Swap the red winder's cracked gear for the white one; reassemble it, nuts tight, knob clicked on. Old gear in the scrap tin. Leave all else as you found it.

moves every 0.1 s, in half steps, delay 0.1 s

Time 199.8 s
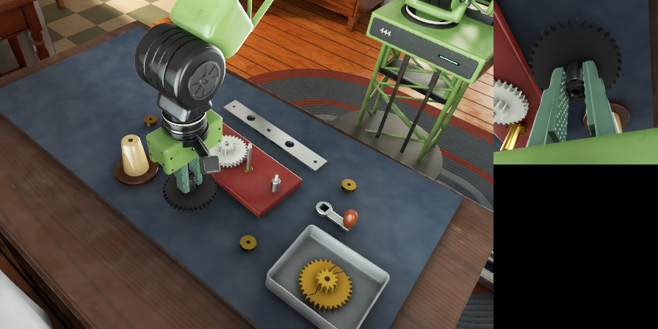C547 R482636364500600500430500429017e549515436

R564454548
R572464556
R574466556
R567472550
R555478542
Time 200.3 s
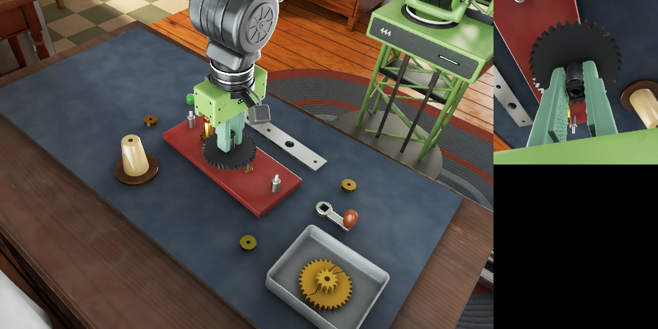C547 R500624377500600499430499429017e561495446

R537488528
R521498517
R509504508
hold
hold
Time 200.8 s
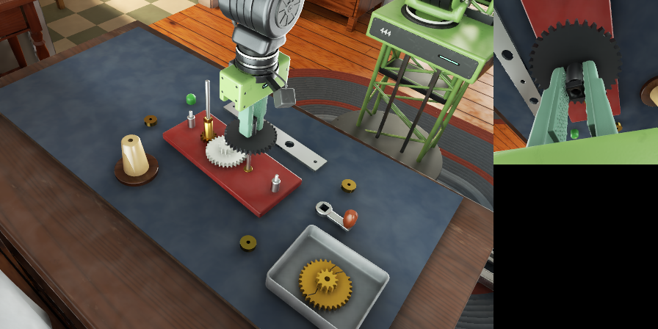C547 R507622382500600500430500429017e567487451

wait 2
R500502500
R500506500
R500508500
R500508500
R500508500
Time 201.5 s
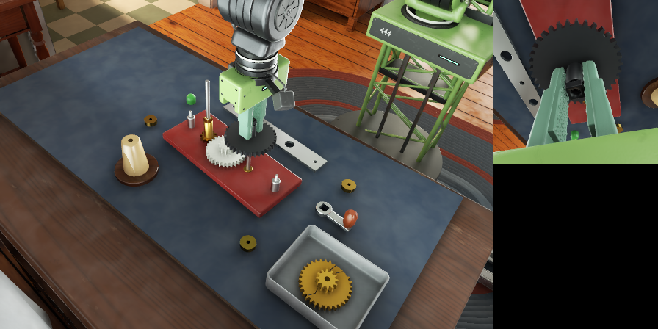C547 R507624382500600500430500429017e566488451

R500508500
R500508500
R500508500
R500510500
R502510500
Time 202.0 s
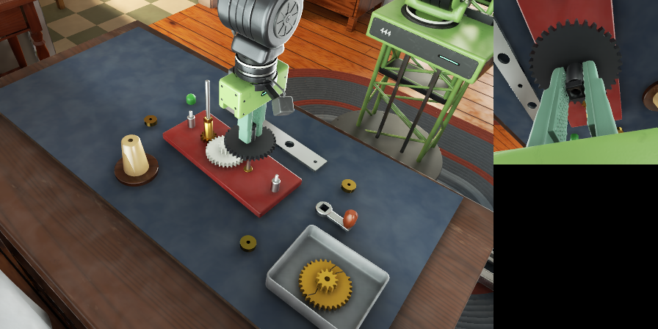C547 R507626382500600500430500429017e566489450

R500508500
hold
hold
hold
R500520500
R500538500
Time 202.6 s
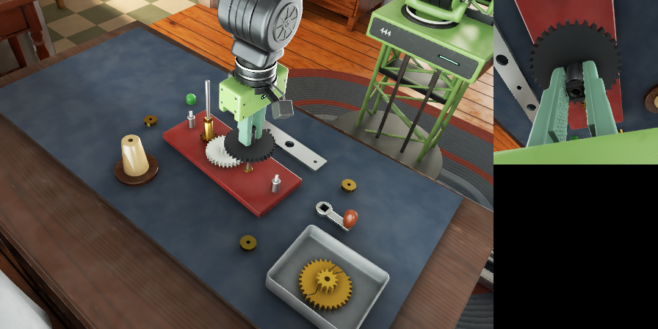C547 R507627382500600500430500429017e565490449

R500542500
R500532500
R500526500
R500524500
R500520500
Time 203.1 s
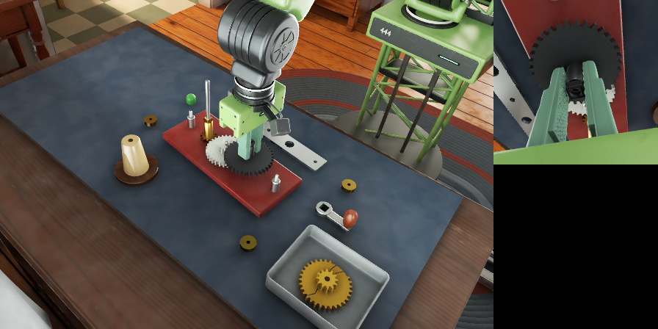C547 R507637382500600500430500429017e562494446

R500518500
R500512500
hold
hold
R500500500500502500510
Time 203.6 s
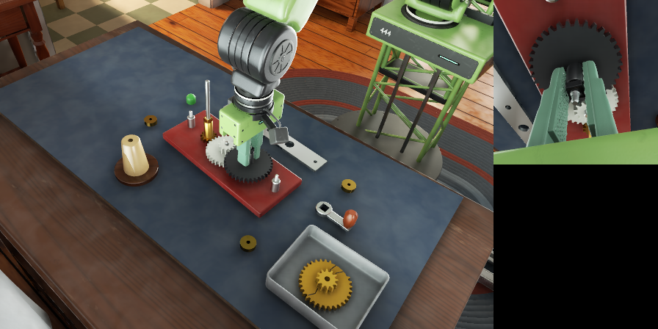C547 R507640382500600500430500429017e561496445

R500500500500502500509
hold
hold
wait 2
R500478500
R500454500
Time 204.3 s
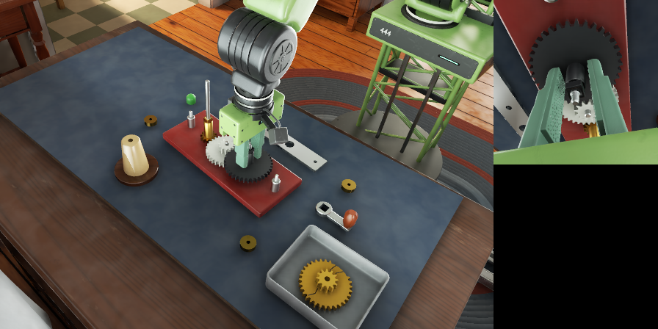C547 R507640382500600500429500429026e561496445

R502436502
R501436504500500500520
R508450520
R517476538
R522508551
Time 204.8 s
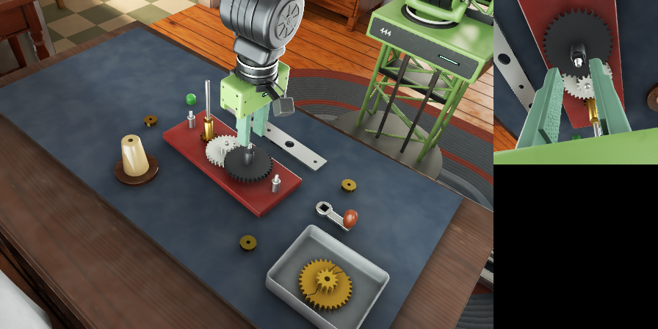C547 R508626384500600500429500429035e566488451

R526534562
R528548571
R532550576
R532550574
R529546567
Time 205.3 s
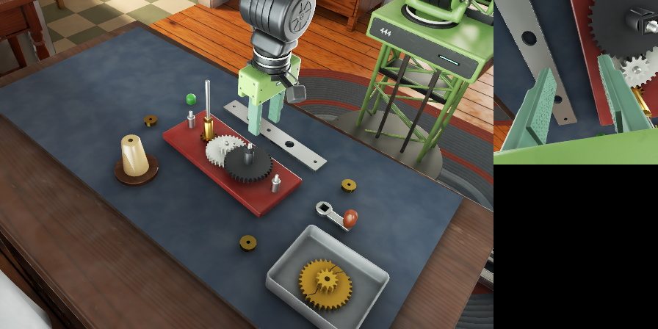C547 R515634402500600500429500429046e567483457

R523534549
R514520531
R507510516
R503504507
hold
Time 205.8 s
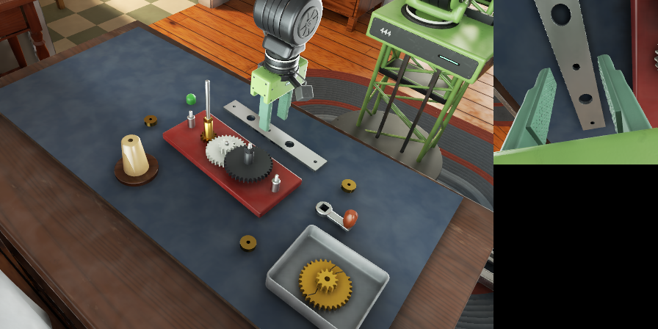C547 R521642413500600500429500429046e565483459

hold
hold
R500518500
R500536502
R500542502
R500532500
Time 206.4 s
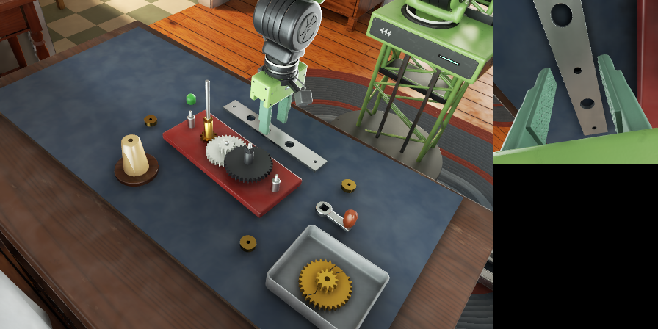C547 R521647414500600500429500429046e563485458

R500518500
R500508500
hold
R500500500500500500460
R500500500500500500460
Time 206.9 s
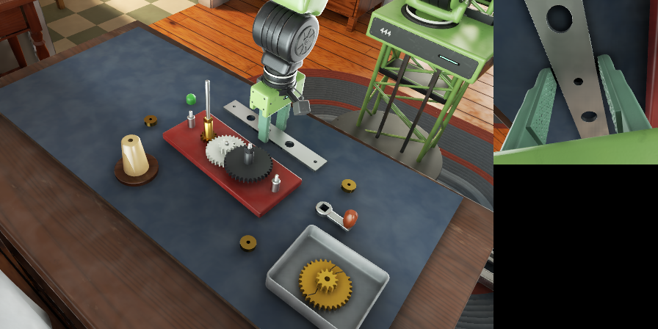C547 R521651414500600500429500429046e561488456

R500500500500500500460
R500500500500500500460
hold
hold
hold
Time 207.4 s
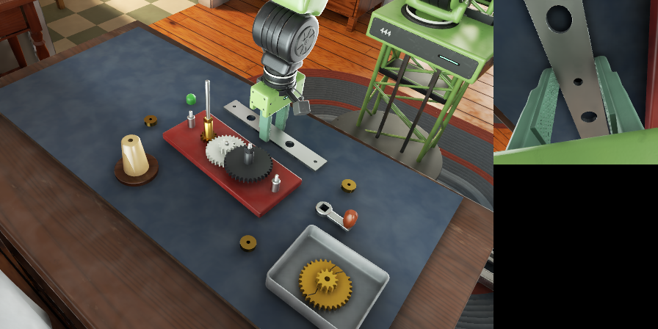C547 R521651414500600500429500429040e561488455

hold
R500478500
R500456500
R500434500
R498422498
R498414498
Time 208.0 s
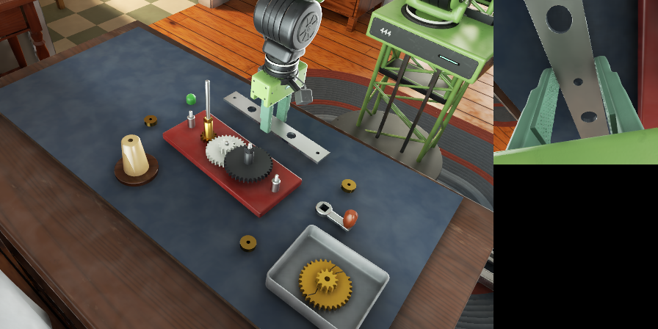C547 R521645414500600500429500429040e565483459

R495412495
R478418477
R461426461
R449436449
R444442444
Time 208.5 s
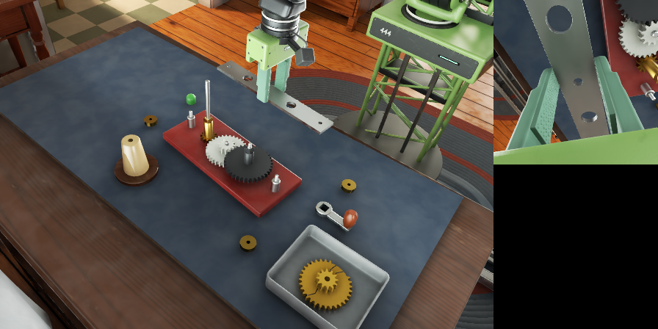C547 R516621409500600500429500429040e572474467

R443448441
R446454444
R454462454
R463476462
R476498477
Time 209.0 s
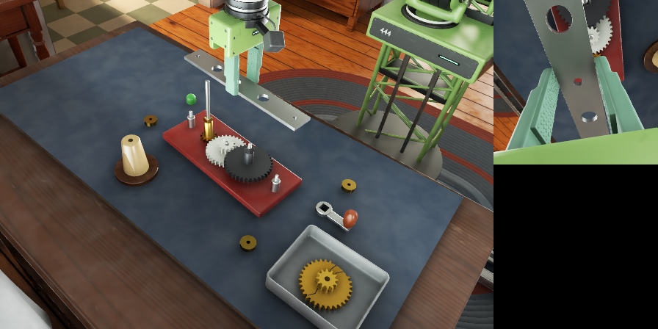C547 R502607395500600500429500429040e568479463

R488518487
R497518495
hold
hold
hold
